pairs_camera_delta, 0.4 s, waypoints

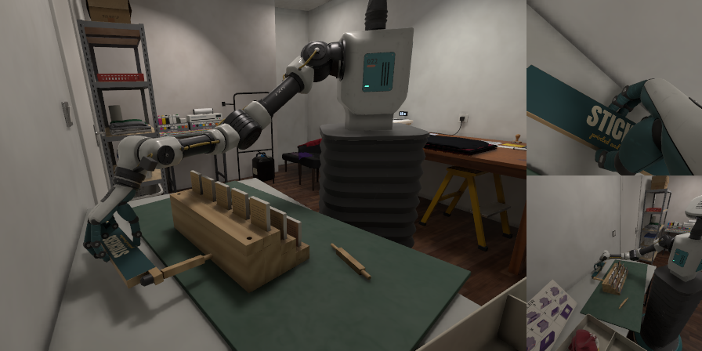R -317 161 610, 22 95 20, -73 30 -62, 49, tips 15 15 124, 23 80 126, 6 80 125, -10 43 56, -22 41 51. Base. Camera 387, -4 -96 -29

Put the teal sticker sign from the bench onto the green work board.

position x=-1 y=-9 z=-3 rotation rx=-0.7 ry=-0.1 rz=+0.6 grip=-15 thumb thumb_x=+3 thumb_y=+26 thumb_z=-6 index index_x=-1 index_y=-13 index_z=-2 middle middle_x=+0 middle_y=-13 middle_z=-3 ring ring_x=+0 ring_y=+0 ring_z=+0 little little_x=+1 little_y=-1 little_z=+0 | base forward=+1 left=+0 turn_left=+0.0
